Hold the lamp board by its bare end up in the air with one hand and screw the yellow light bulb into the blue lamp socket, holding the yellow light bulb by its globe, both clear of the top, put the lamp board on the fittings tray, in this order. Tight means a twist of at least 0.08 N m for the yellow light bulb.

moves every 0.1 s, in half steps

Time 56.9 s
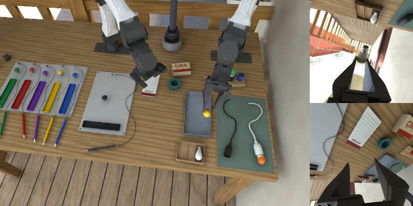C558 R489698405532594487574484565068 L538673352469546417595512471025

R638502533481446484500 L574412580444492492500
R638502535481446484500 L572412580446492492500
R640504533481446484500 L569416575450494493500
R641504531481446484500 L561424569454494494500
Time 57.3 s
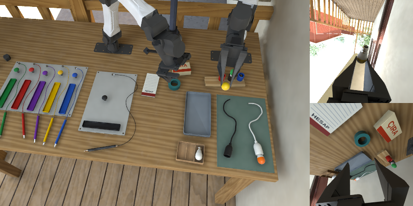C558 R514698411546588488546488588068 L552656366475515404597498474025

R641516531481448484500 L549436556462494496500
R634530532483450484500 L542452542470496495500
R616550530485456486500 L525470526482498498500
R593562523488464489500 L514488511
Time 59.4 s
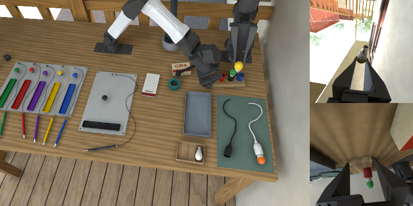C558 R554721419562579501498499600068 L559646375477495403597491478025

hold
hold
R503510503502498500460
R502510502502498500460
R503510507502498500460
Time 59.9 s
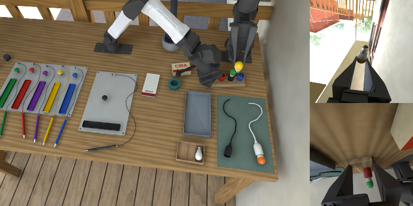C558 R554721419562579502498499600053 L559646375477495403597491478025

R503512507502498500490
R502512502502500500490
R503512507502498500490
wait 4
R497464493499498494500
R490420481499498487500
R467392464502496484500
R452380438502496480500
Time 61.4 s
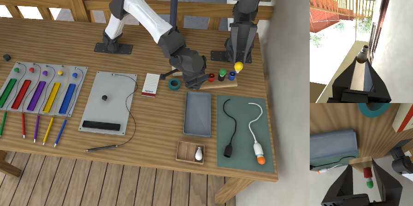C558 R535701401569572510495491599053 L559646375477495403597491477025

R427428414509494479500 L464530515498512500500
R433438422508494481500 L455534517498516500500
R444452436508496483500 L453534516498516500500
R458462450505496487500 L459532518498514500500
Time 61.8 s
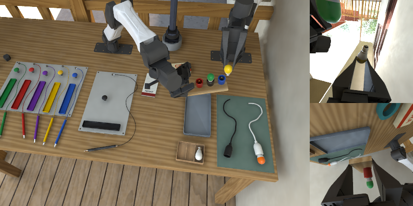C558 R521691387574565516492485599053 L551653378468495405594490468025

R476472468 L464528516498512500500
R495478485500498492500 L470524514500510500500
R503482495 L482514508
hold
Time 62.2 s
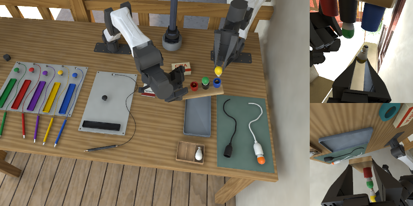C558 R516689383575564517492483598053 L546657380461495408592490462025

hold
hold
L500510500499500504500
L502520500501498506500
L502530502501498506500
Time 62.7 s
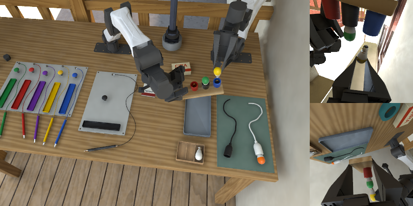C558 R517689383574564517492483598053 L545659380462495408592492462025

L504528501500498508500
L503524503
L501518504
L502510502
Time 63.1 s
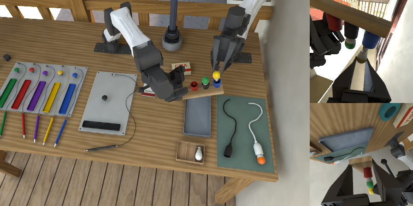C558 R517689383574564517492483598053 L546664381462494408593495463025

L504504501500498502500
hold
hold
L504502501497500503500
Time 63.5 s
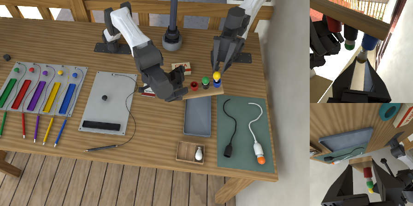C558 R517689383574564517492483598053 L546665381463494407593495463025

L506506501
L508510502497500503500
L508510502
L505510503498500502500
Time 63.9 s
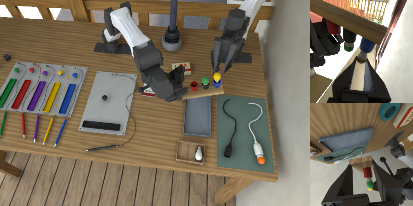C558 R517689383574564517492483598053 L547667381463492407593496463025

L503512503
L503510503498500502500
L504508501
L502506500
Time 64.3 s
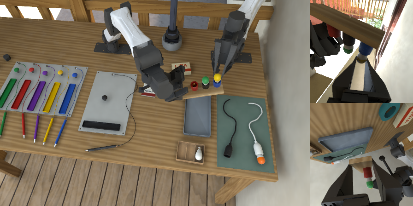C558 R517689383575564517491483598053 L548668381463491408593496463025

hold
hold
L502504500503512503500
L502504500505524505500
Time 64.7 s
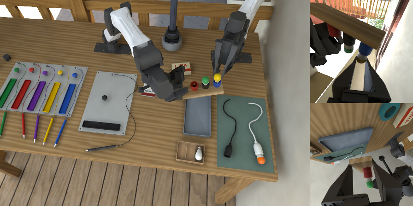C558 R517689383575564517491483598053 L548668381459491409591498459025

L502504500507534508500
L502504500507538508500
L502504500508542508500
L500504500509542506500
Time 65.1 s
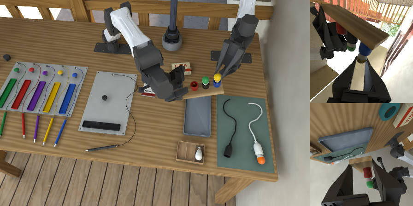C558 R517689383575564517491483598053 L548668381438491422578505438025

L500506500509538506500
L502506500507532506500
L502506500503520503500
L502506500502510500500
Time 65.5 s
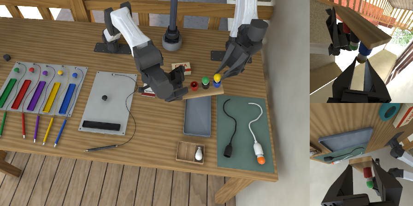C558 R517689383575564517492483598053 L548668381426491434565509425025

hold
hold
L502506498500500498513
hold
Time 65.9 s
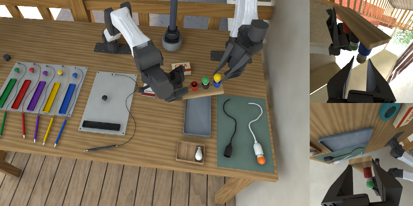C558 R517689383574564517491483598053 L548669381425491434565509425038

hold
hold
L500502500501502496500
R508488500498500491500 L498496500502498490500
R508490500495500493500 L497486497504494482500
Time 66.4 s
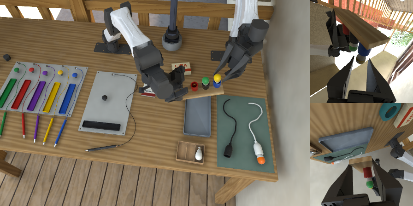C558 R517690383575564517492484598053 L548669381426495433566508426038

R509492504493502492500 L494480499506490475500
R507488504489506493500 L494482501508488471500
R508486508483510492500 L495490503511482468500
R512486511481512492500 L497496505512476466500
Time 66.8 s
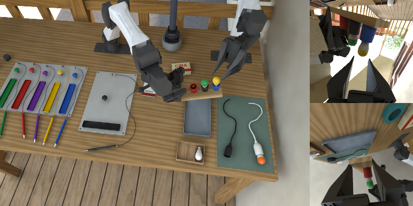C558 R517692384575565509497489599053 L547667381433513427574500432038

R511490513479514491500 L498498508512470466500
R511494513479514491500 L502498509511466468500
R508498512477514493500 L506504510513460470500
R508498512477516493500 L508510510516454473500
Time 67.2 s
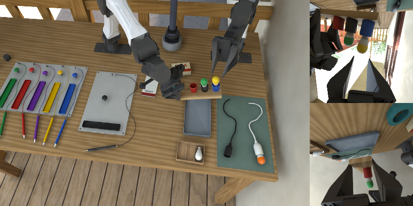C558 R517695386576565494508500600053 L547668383456532416586489450038

R508496512477518495500 L508516512519448478500
R510494512475518492500 L507516514522444482500
R510492510475518492500 L507516514523440491500
R510492508475516492500 L507514514525438497500
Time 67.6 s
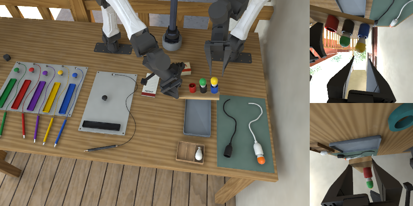C558 R516699389573564477521512597053 L549671386492548412597484482038

R511490507475516492500 L507514514527436506500
R511488505475514492500 L505514513528434514500
R511486505477512491500 L506514511530434523500
R512484501479512491500 L506514511530432529500
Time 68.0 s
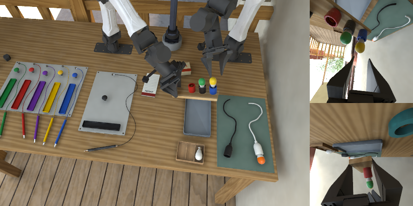C558 R516702392570561463530522593053 L550674388521564426597494522038

R513480499484510490500 L499512512531434536500
R513476497486506491500 L496512509530436539500
R513472495488504491500 L494510507531438544500
L493506505529440545500
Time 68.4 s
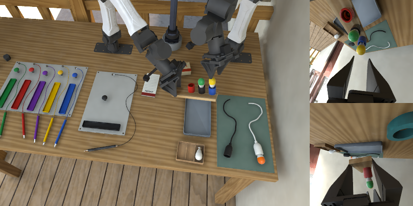C558 R516703393568560458534525591053 L550676390527583452580509560038

R514470491490500490500 L493504503525444546500
L491502502519448545500
R514470491 L492502500515454542500
L492502500511462535500
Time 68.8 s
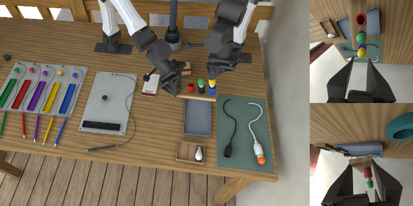C558 R516704393568560457534525590053 L548677390515594470552518584038

R516468493 L496500499505476524500
hold
hold
hold
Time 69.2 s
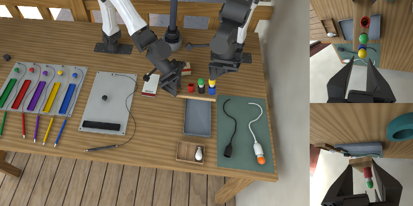C558 R516704393568560458534525591053 L548677390511595472545520587038

L498500502500492502497
L495504503497484503496
L495512503497478503500
L495520503498480502500
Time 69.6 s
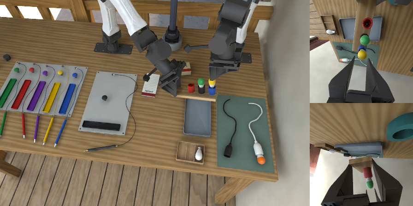C558 R516704393568560458534525591053 L547679391512595472535522591034

L498526498498486502500
L501528494
L501526494
L501520494
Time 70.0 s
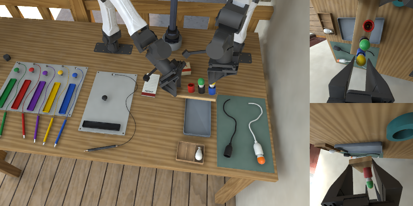C558 R516704393568560458534525591053 L547684390513595472531523592034

L503512497
hold
hold
hold
L502498498498500500497
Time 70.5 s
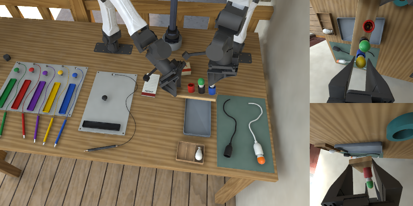C558 R516704393568560458534525591053 L547685390513595472531523592034

L502496500498502500500
L504496499500502500497
hold
L502498500500504498497
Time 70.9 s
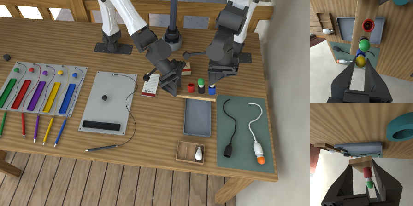C558 R516704393568560458534525591053 L547685390513595473532522592028

L500496500501512496500
L502498500505546487497
L502498500511586476500
L502498500516616467497
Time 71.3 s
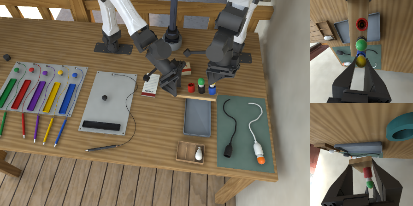C558 R516704393568560458534525591053 L547685390513595472557516580025

L502498500516626463500
L504498499516628463500
L505498497515630462500
L505498497515630460500
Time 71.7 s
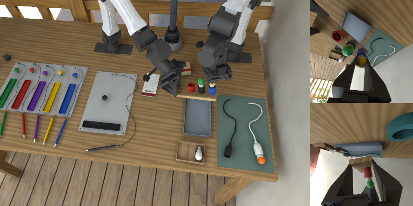C558 R516704393568560458534525591053 L548685390512595473599491512025

L505498497515630460500
L503498495517630461500
L503498495517630461500
L501498496517630461500
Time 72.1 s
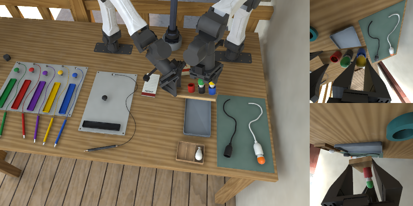C558 R516704393568560458534526591053 L549684390513595472569471433025

L499500496517630461500
L499502496516630463500
L497502497516630463500
L497500497516630463500
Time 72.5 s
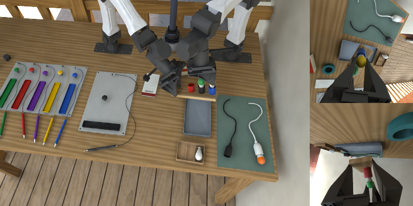C558 R516704393568560458534526590053 L549684389513595472488474404025

L495500497516630463500
L494500499518628465500
L492500500516622467500
L493498503509582477500
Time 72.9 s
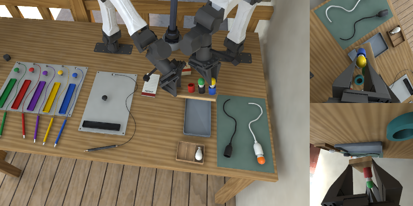C558 R516704393568560458534526591053 L549684388514595472417496445025

L491498502504540491500
L493498503
hold
L493498503499502504512
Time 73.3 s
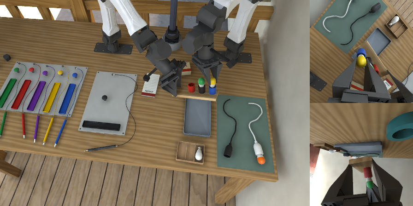C558 R516704393568560458534525591053 L549684389515595472409502459025

hold
L493496503499492506500
L495492505494454517500
L497486505489412530500
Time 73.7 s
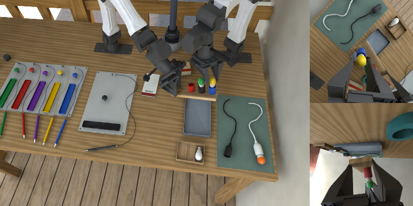C558 R516704393568560458534525591053 L549684389514595472413498450037

L497484505484382537500
L497488505484374537500
L497494505484372537500
L497498505483372539500
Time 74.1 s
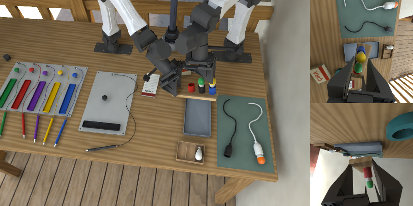C558 R516704393568560458534525591053 L548681390513595472478475406037

L499500504483372539500
L500502502483372539500
L498502502484372537500
L498502502484370537500
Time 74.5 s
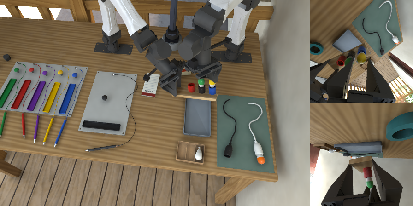C558 R516704393568560458534525591053 L548682391513595472561470426037

L496500501483370539500
L496500499483372539500
L496498499481372539500
L498498500481372539500
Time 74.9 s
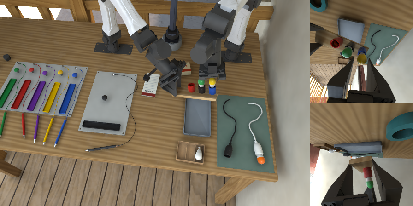C558 R516704393568560458534525591053 L548682391513595472599487502037

L498502500483372539500
L499506496483370539500
L499512494484372537500
L499516494484380535500
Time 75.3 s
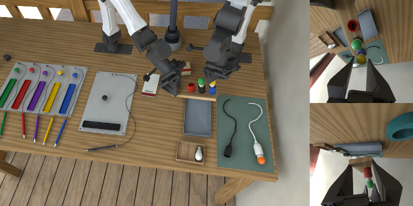C558 R516704393568560458534525591053 L547683390513595472564513576037

L501512496489418524500
hold
hold
L502500500500498502500
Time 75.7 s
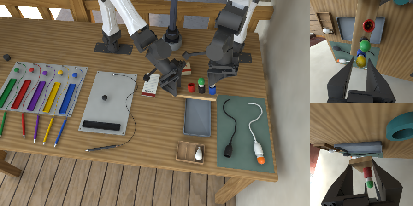C558 R516704393568560458534525591053 L547685390513595472532522592037

L502500500500500502497
L500498502
hold
L500498500500500500497
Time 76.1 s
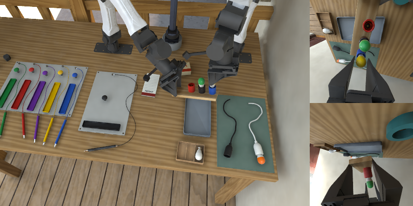C558 R516704393568560458534525591053 L547685390513595472532523592034

L502498498500502500500
L502498498500502500497
L500498500500512498500
L500498500505546487497
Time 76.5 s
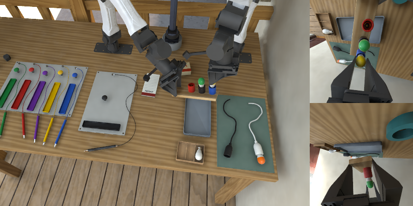C558 R516704393568560458534525591053 L548685390513595472535522591028

L500498500511586476500
L502500500516614467497
L504500501516624465500
L504500499516628463497
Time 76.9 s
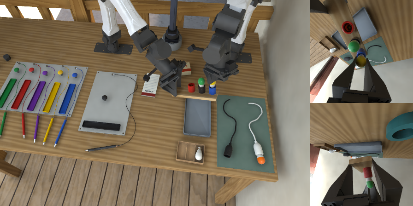C558 R516704393568560458534525591053 L547685390512595472586504551025

L504498499517630461500
L504498499517630461500
L505500497517628461500
L503500497517630461500
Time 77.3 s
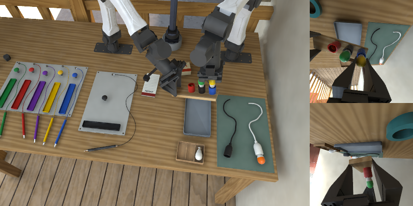C558 R516704393568560458534525591053 L548684390512595472593479469025

L503500497517630461500
L501500496517630461500
L501502496517630461500
R512470490 L498502498517630461500
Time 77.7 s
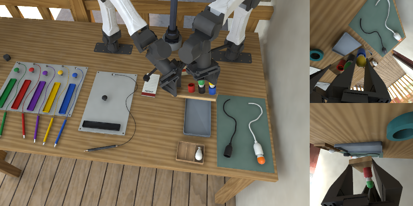C558 R516704393568560458534526591053 L549684390513595472531469410025

L498502498516628463500
L497500497516628463500
L497498497516628463500
L497498497516630463500
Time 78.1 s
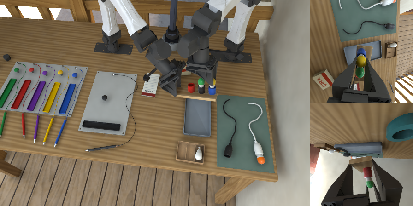C558 R516704393568560458534526591053 L549685389513595472446483417025

L494498499516622467500
L496496501509584477500
L494496501504540491500
hold
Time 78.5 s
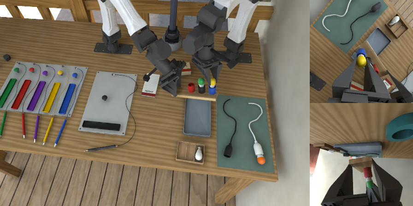C558 R516704393568560458534525591053 L549685389514595473409501459025

hold
L495498503498500502512
L495498503497492505500
L497494503492454517500
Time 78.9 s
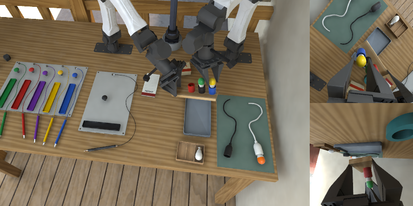C558 R516704393568560458534525591053 L549685389514595472409501458037

L499486506488412528500
L497484505484382535500
L497488505484372537500
L497494505483372539500
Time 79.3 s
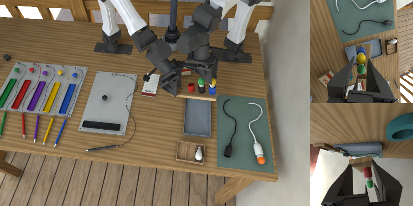C558 R516704393568560458534525591053 L549682390513595472457480412037

L497498505483372539500
L499500504484372537500
L498500502484372537500
L498500502484372537500
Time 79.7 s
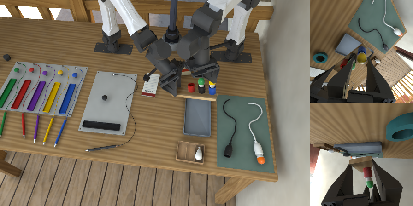C558 R516704393568560458534525591053 L548682391513595472542469415037

L498500502483370539500
L498500502483370539500
L496500499484372537500
L496498499482372537500
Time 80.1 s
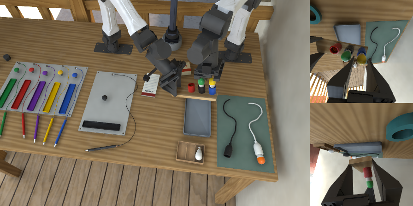C558 R516704393568560458534525591053 L548683391513595472596481480037

L498498500481372539500
L500502500481372539500
L499508496483372539500
L499514494483372539500
